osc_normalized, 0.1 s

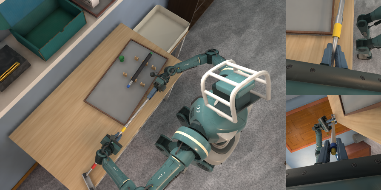R 387 73 121, 0 99 -17, -10 -17 -98, 17. L 389 360 65, 13 -75 -64, -98 -2 -18, 10. Base. Camera 149 535 1420, 20 -32 -93, -78 -62 5

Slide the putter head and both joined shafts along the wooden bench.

[0.002, -0.001, -0.006, 0.000, 0.000, 0.000, 0.87, -0.001, 0.000, -0.006, 0.000, 0.000, 0.000, 1.00, 0.000, 0.000, 0.000]
